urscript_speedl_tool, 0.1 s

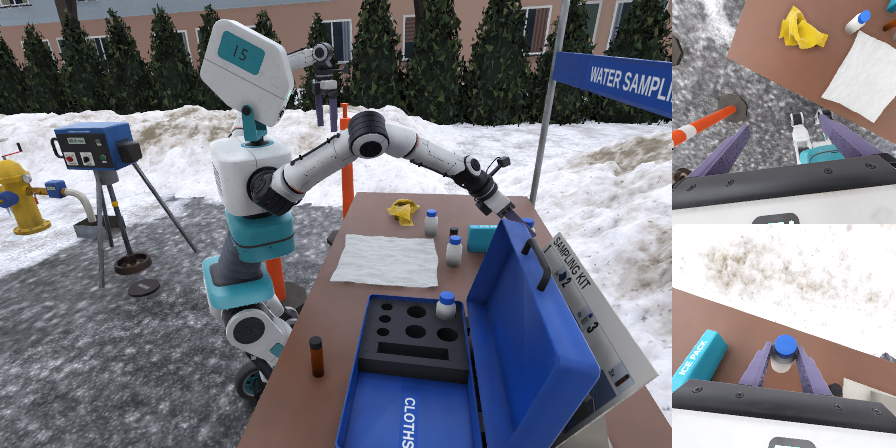R 501 494 985, 71 70 1, 2 0 -100, 44. L -48 283 1528, 0 100 0, 39 0 -92, 128. Base. Camera 667, -2 42 91, 100 5 0

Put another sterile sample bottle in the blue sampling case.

speedl(in_tool([-0.096, 0.016, -0.135, -0.05, 0.02, 0.05]), a=5) # right
rq_move(176) # right
speedl(in_tool([0.000, 0.000, 0.000, 0.00, 0.00, 0.00]), a=5) # left
rq_move(0) # left
set_base([0.000, 0.000, 0.00])
